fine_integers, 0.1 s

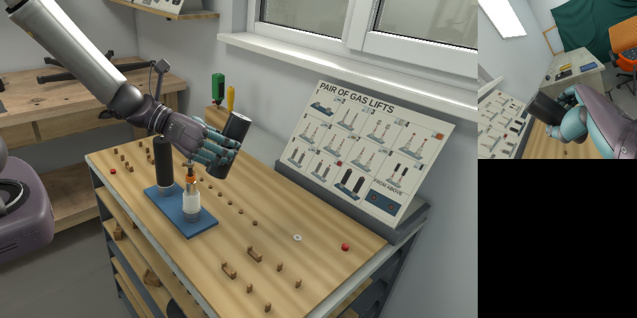R 499 -195 291, 86 -25 -45, -25 -97 6, 44, tips 16 16 124, 21 75 125, 4 75 125, -12 76 121, -27 72 109. Base. Camera 101 -680 629, 57 64 -52, 77 -64 5
49853,-19506,29098,25168,-2675,15333,4390,1573,1632,12444,2136,7495,12538,410,7549,12538,-1217,7588,12124,-2722,7151,10920,0,0,0

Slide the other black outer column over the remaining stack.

48023,-14701,31577,23072,-3057,17771,2916,1719,4839,11617,2023,5795,12215,378,6672,12287,-1275,7317,12130,-2703,7066,10916,-2,21,0
